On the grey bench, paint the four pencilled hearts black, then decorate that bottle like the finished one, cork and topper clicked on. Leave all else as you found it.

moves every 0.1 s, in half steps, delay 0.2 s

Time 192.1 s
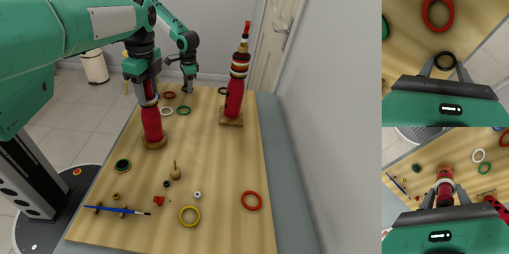C543 R472586373500600500538500593054e445514286 L501631457500600500474500596054e436543516

L497500497500500500490
hold
L498500499
hold
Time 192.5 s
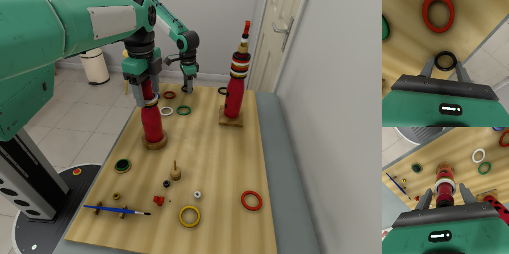C543 R472586373500600500538500593070e445514286 L501631457500600500474500596054e436543516

hold
R498490499 L496490495e505492494
R498472499 L494472487e506486492
R502462493 L491448471e505476490
R511468486502504499500 L486428454
R525486472500506500500 L484418438501502502500
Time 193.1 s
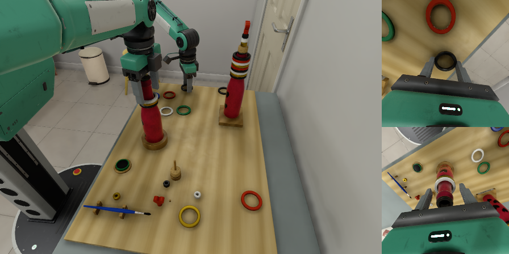C543 R472582373500600500538500593070e444513286 L500627455500600500474500596054e436542515

R541506454500508500500 L481416430
R551526441500510500500 L481418429e518460470
R556538429500512500500 L480418427e519456465
R552546424500514500500 L478420425500502500500e520458463
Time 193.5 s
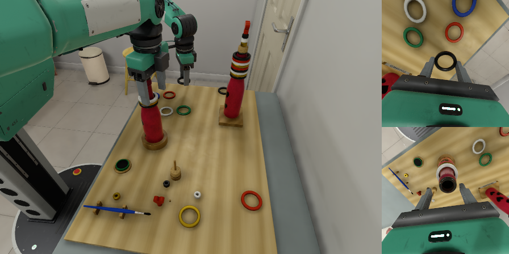C543 R481582365500600500543500590070e443515281 L496608440500600500474500597054e438532510

R549552421501514498500 L475422424e521460460
R544556416499514498500 L475422422e522458454
R539556415499514498500 L475426422e522460449
R535558414500514500500 L474428420500502500500e522462448
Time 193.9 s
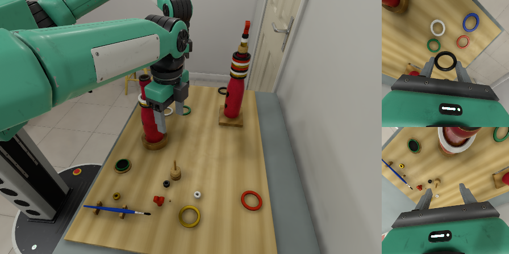C543 R492594348500600500552500585070e442522271 L492592424500600500475500597054e442523502

R531558414500514500500 L473428418e521458444
R526558413499514498500 L473430416e519458438
R522558412499514498500 L471434417e518462436
R518558413500514500500 L468440414e517464432
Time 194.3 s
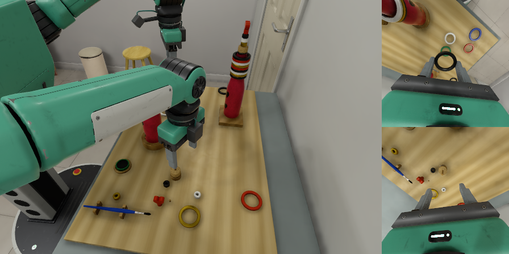C543 R498605332500600500560500580070e440528264 L487578409500600500476500597054e445516494

R514556414500512500500 L467444412500502500500e516464428
R509548426499510498500 L463456411e516468426
R504536443499508498500 L459468410e514474427
R502520466500506500500 L460484422e512482436
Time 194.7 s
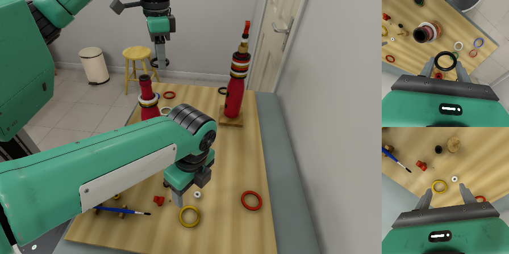C543 R502619312500600500568500574070e434537254 L479565388500600501477499597054e449505475

L468498443
R500500500 L480504466498502501500
L490504488
hold
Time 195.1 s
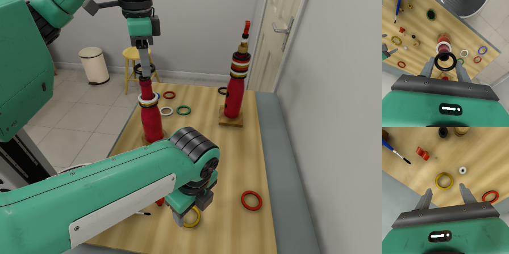C543 R503622307500600501570500572070e433538252 L473564374500600501477499597054e451502465

hold
hold
hold
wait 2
R497498503 L497500505
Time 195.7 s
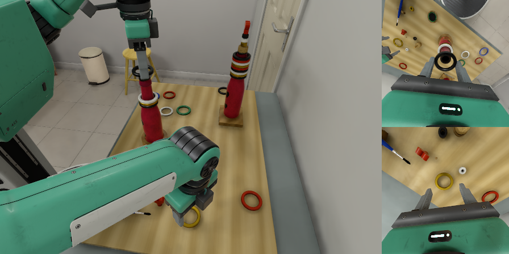C543 R503622307500600500570500572070e433538252 L473564374500600500477500597054e451503464

hold
R499496502
R499496502
hold
L499500502
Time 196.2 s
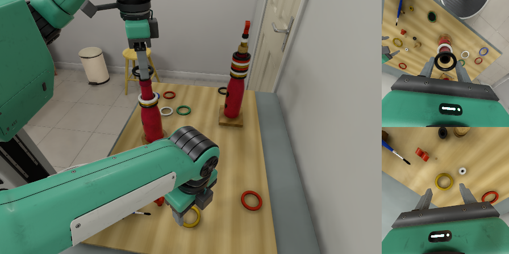C543 R503622307500600500570500572070e433538252 L473564374500600500477500597054e451503465

L501512502
L502528501
L500546500
L498556501e513520496
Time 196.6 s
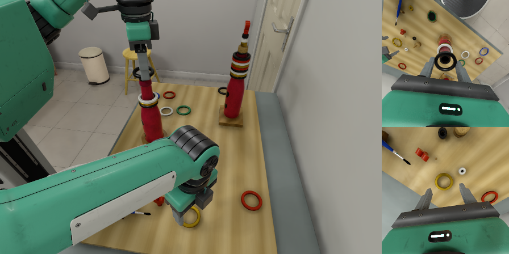C543 R502622308500600500570500572070e433538252 L473567374499600500477500597054e452504465

L497558503
L497552503
L497538503
L498524501
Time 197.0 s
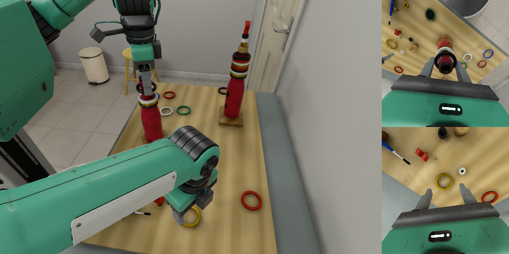C543 R503622307500600500570500572070e433538252 L473580374499600500478499597054e454508464

L498510501
L498502501499500498516
hold
hold
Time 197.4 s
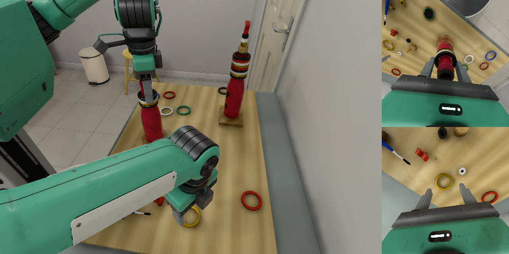C543 R503622307500600500570500572070e433538252 L473583374500600500478500597054e455510464

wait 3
L499494502
L499478502
L499462502
L507460508
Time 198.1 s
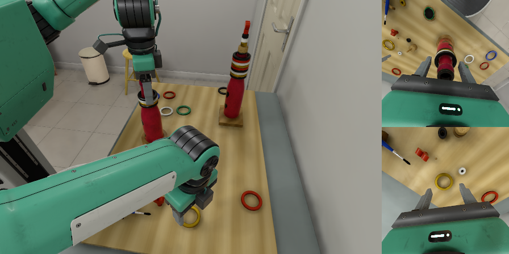C543 R503622307500600500570500572070e433538252 L473583374500600500478500597070e455510464

L520472519500498500500
L536494537e497508524
L548516555e498518536
L549538573e500532550
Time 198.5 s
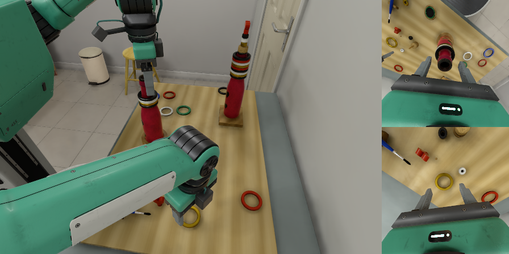C543 R502622307500600500570500572070e433538252 L476576377500600500477500597070e453508468

L541552582500498500500e499540559
L531560589e494540562
L521562590e490540564
L510562589500498500500e485540567
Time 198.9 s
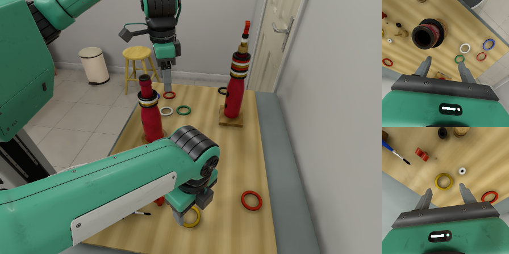C543 R503622308500600500570500572070e433538252 L486585392500600500476500597070e452515480

L502564591e480540566
L493564590e476540566
L487562589e470538567
L481562589500498500500e465536565
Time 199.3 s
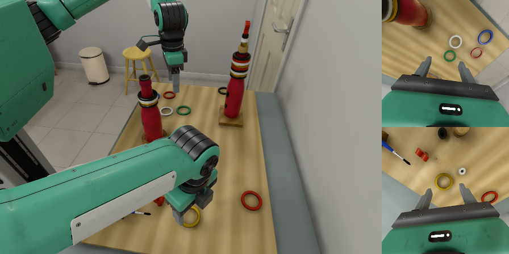C543 R503622308500600500570500572070e433538252 L489599411500600500475500597070e448524495

L477560590
L472558588
L470552582
L473542564502498499500
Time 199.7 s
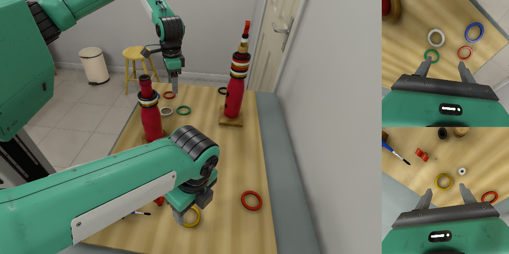C543 R503622308500600500570500572070e433538252 L485612431500600500474500597070e438532510

L480528546
L488514522
L494504508500500500500
hold
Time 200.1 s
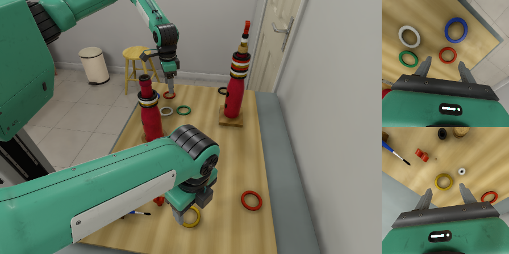C543 R503622308500600500570500572070e433538252 L480621443500600500473500596070e432537518

hold
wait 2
L499496498
Le506490492
L499498496
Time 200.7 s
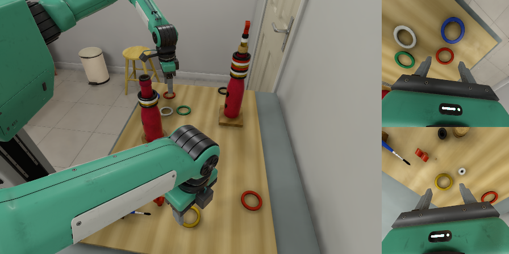C543 R503622308500600500570500572070e433538252 L480621444500600500474500596070e431537518

hold
L498498499
hold
L498500501
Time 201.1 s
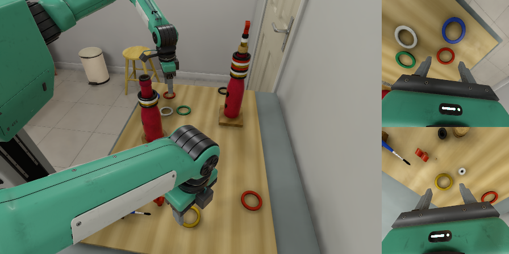C543 R503622308500600500570500572070e433538252 L480621443500600500474500596070e432535517

L498512501
L500526500
L500534500
L500538500e513530496
L498530501e507532502
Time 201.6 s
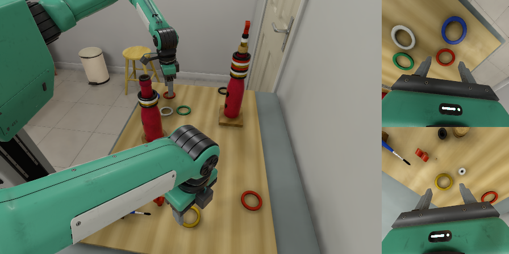C543 R503622308500600500570500572070e433538252 L480625443500600500474500596070e433537517

L498518501e503524503
L498506499
hold
hold
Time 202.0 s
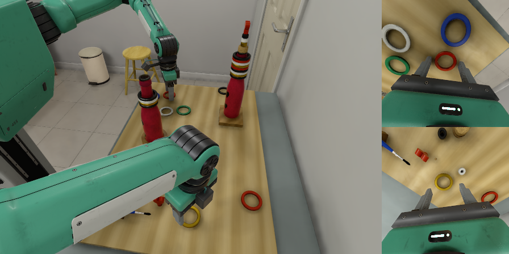C543 R503622308500600500570500572070e433538252 L480630443500600500474500596070e434542517

L498498501500500500460
L498498501500500500460
L498498501500500500460
L498498499500500500490
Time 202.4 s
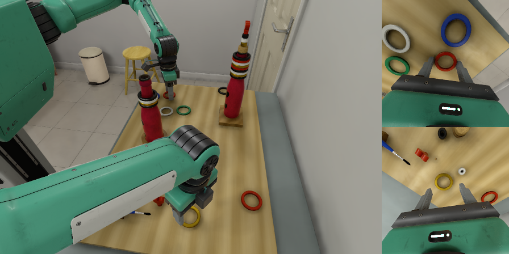C543 R503622308500600500570500572070e433538252 L480630443500600500474500596054e434542517

L498498499500500500490
L498498501500500500490
L498496499
L498480494
L498458488
L498432473
L498414459500502500500
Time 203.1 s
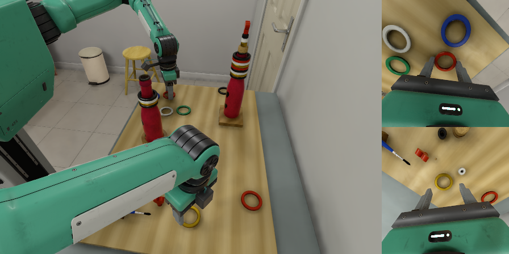C543 R503622308500600500570500572070e433538252 L480628443500600500473500596054e434541517

L499404448e519452471
L498404444
L499406440
L496410439500502500500
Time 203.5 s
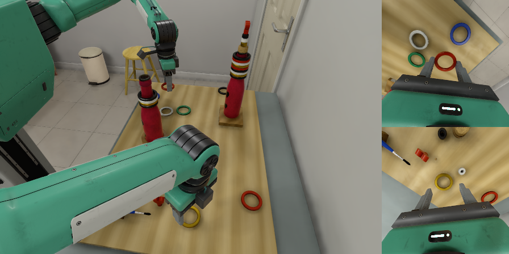C543 R503622308500600500570500572070e433538252 L480610434500600500474500597054e436532512

L496412437e525452451
L495412433e525448444
L495414426
L492418425500502500500
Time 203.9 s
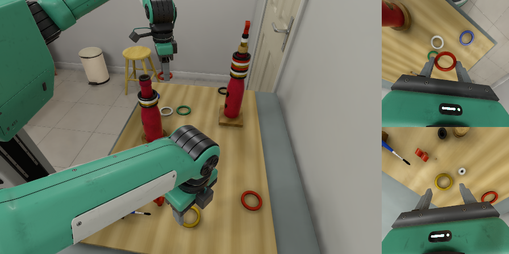C543 R503622308500600500570500572070e433538252 L480591420500600500475500597054e441522503

L492424423
L490426419e522456429
L486434412e521456423
L483444409500502500500e522462418
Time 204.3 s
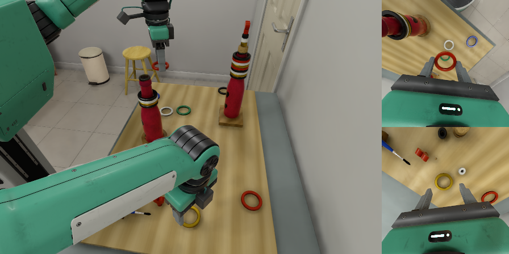C543 R503622308500600500570500572070e433538252 L479576406500600500476500597054e445515493

R498498501 L480462406e523472416
L478478406e523480418
L480494425e519490432
L485504448e515498452
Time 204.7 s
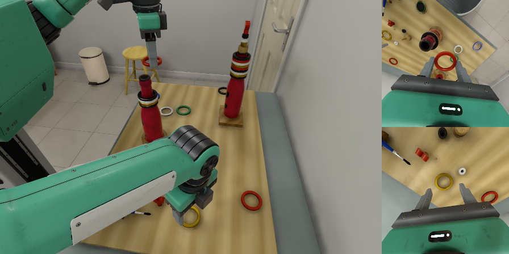C543 R503622308500600500570500572070e433538252 L475563384500600501477499597054e450505471

L490504474498502499500e508502477
hold
hold
hold
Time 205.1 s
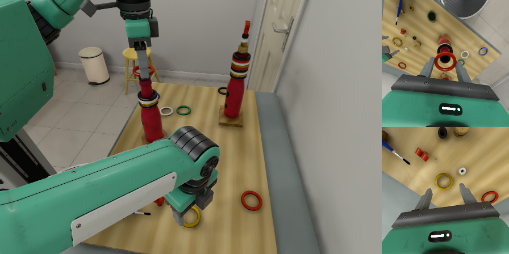C543 R503622307500600500570500572070e433538252 L473564374500600500477500597054e452504465

hold
hold
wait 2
L497500505
hold
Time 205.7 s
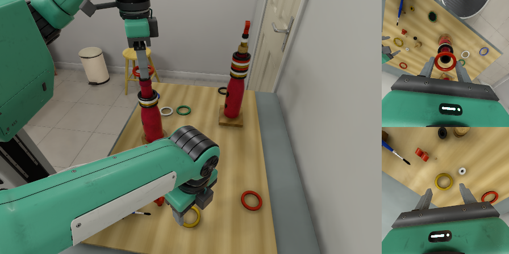C543 R503622307500600500570500572070e433538252 L473564374500600500477500597054e452504465

hold
hold
R496512501 L498512501
R494526500 L498528501
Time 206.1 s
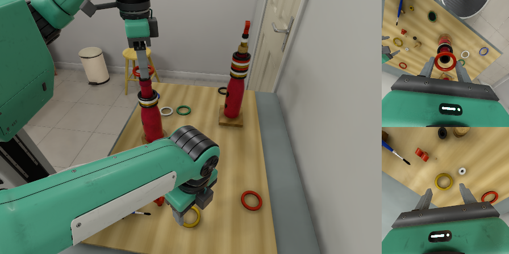C543 R503622308500600500570500572070e433538252 L473564374500600500477500597054e452504465

R492538500 L499544502
R494540500 L499552502
R496532501 L499552502
R498518501 L496544501
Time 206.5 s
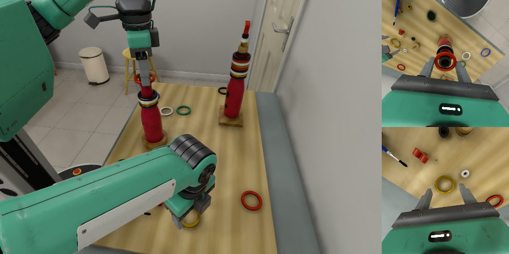C543 R501629307500600500570500572070e434542252 L473573374500600500477500597054e454508465

L496532501e507512496
R496502501e504496505 L499518502
Re504496505 L499506502
hold
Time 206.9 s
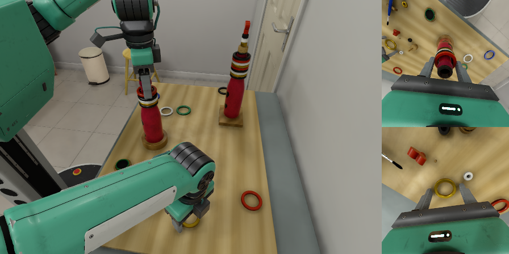C543 R501632307500600500570500572070e434543252 L473580374500600500477500597054e455510465

L498500501
R499500502500500500460
R499498502499500498460
R499498502499500498460
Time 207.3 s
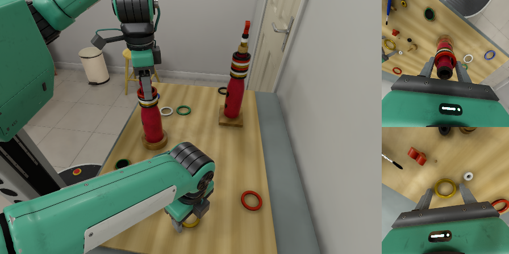C543 R501632307500600500570500572066e435542252 L473581374500600500477500597054e455511465

R498498501500500500490
R498498501500500500490 L499498502500500500516
R498498501500500500490
hold
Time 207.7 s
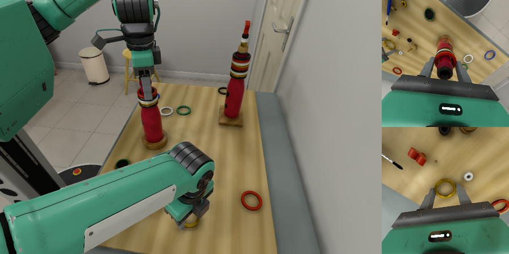C543 R501632307500600500570500572054e435542252 L473581375500600500477500597063e455511465

hold
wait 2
R499496502 L496494501
R499480504 L496478501
R496458507500498500500 L499458502
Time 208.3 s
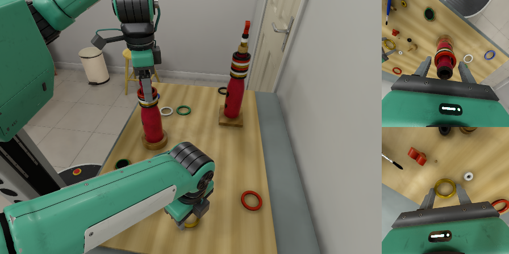C543 R501632307500600500570500572054e435542252 L473580375500600500477500597070e455510465

R493432519500494500500 L497436505
R491416532500490500500 L497422511
R490408545500490500500 L495430531e478476523
R487410554500490500500 L495448554e475482543
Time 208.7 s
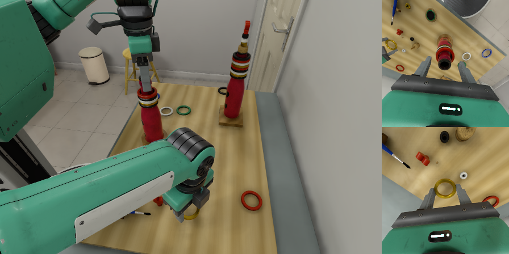C543 R501619311500600500567500575054e434537252 L473568375500600500477500597070e453506466

R485414561500490500500 L492472578e474498566
R484416565500488500500 L489492597e471514586
R483418570500488500500 L488506608e465524594
R479422571500490500500 L488514608e463528592
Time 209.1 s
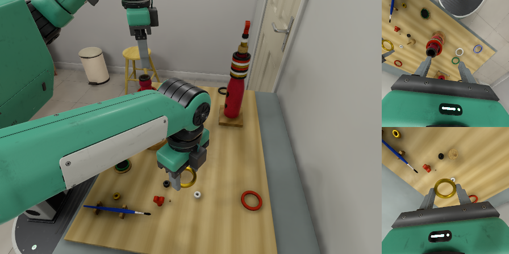C543 R498601323500600500560500580054e435528257 L471561390500600500477500597070e446505480

R478424571500490500500 L488520606e460534591
R476424574500490500500 L488522606e457540588
R474430574500490500500 L490522605e452542585
R472432575500488500500 L490522605e447544581
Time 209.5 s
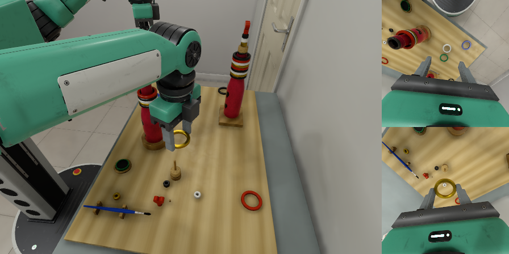C543 R494585338500600500554500584054e437519265 L469565413500600500477500597070e437512501

R469436578500488500500 L489520602e445546575
R463440580501490502500 L489518595e445544567
R457444580500490500500 L491512576
R452452577500490500500e505468553 L493508552
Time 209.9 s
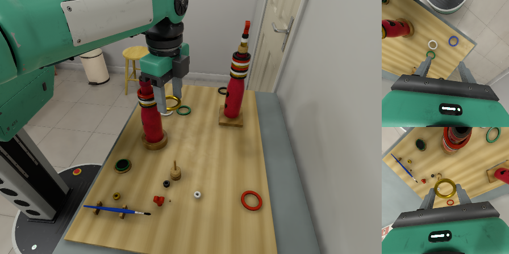C543 R488571355500600500547500588054e439512276 L468570435500600500477500597070e424521518

R445466569502490499500e503472545 L497502526
R440482558502490499500e502480535
R444498537500492500500e502490522
R454508522501494502500e503498511
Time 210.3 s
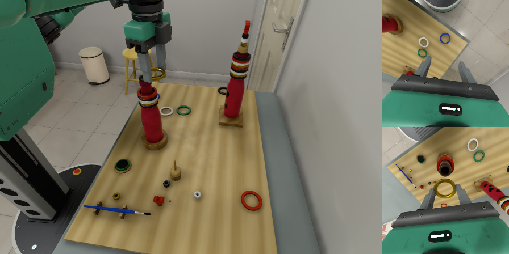C543 R479564369501600500541500591054e440506284 L467572443500600500477500597070e420525522

R474508510
hold
hold
hold
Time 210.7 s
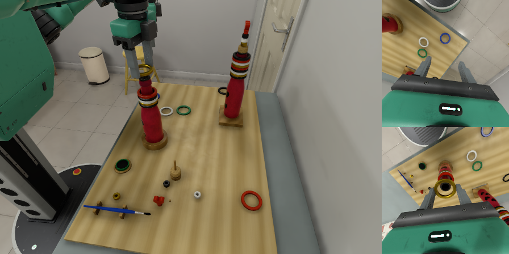C543 R471565374500600500538500592054e440505287 L467571443500600500477500597070e420525522

hold
hold
R497498497
R496498495 L496498495
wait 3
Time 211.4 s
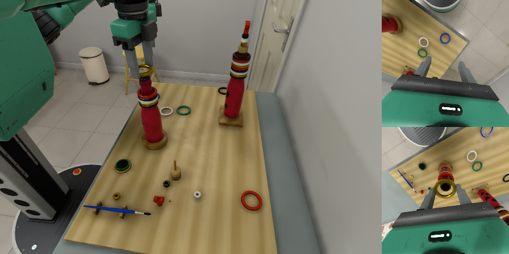C543 R471565373500600500538500592054e440505286 L467572442500600500477500597070e420525522

R501510496 L502516487
R503522495 L507538475500498500500
R505536494 L514562462
R501546498 L517580453500498500500
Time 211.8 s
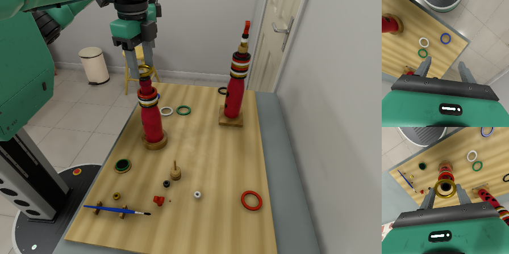C543 R472567373500600500538500592054e440506286 L467574441500600500477500597070e423525521

R498548499 L520590448e555510461
R498544499 L521592446499498498500
R497530497 L521592446
R498518499 L519592446500498500500
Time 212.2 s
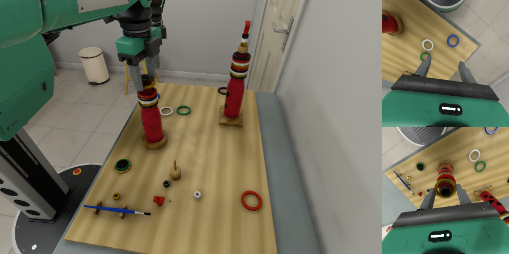C543 R472576373500600500538500592054e443510286 L472592431499600500476500597070e434528513

L519592446500498500500e561528446
R498500499499500498516 L518586449499498498500e555528446
R497498497 L515568458499498498500e543526456
R498498499500500500500 L510548470
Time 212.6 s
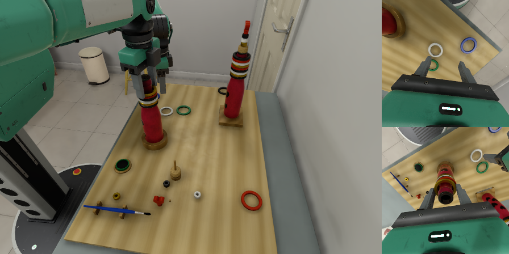C543 R472580373500600500538500592054e443511286 L477612420499600501475499597070e446533502

L506524486
R498496499
R498482499e494490502
R498468499 L498496499
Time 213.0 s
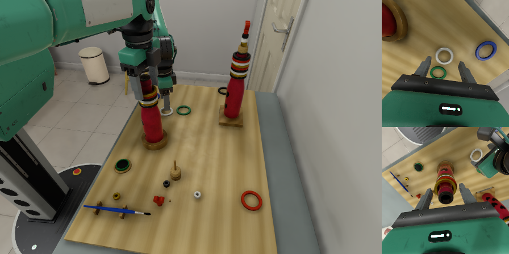C543 R472580373500600500538500592070e443511286 L479621415500600500474499597070e450537498

R505470494
R514484490
R533502478
R553516467 L498498499
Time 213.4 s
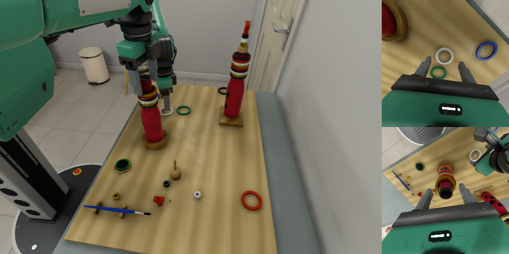C543 R473575372500600500538500592070e442509286 L479621415500600500474500597070e450537498

R568528457
R575536450e512534486
R576542448500502500500e514536490
R576544448e514540490
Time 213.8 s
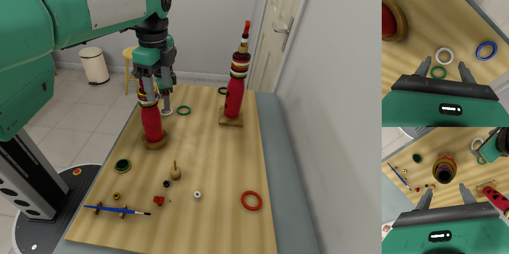C543 R485579365500600500538500592070e444515282 L479621415500600500474500597070e450537498

R576546446e514542492
R576546446e513540496
R572546447499502498500
R569546446
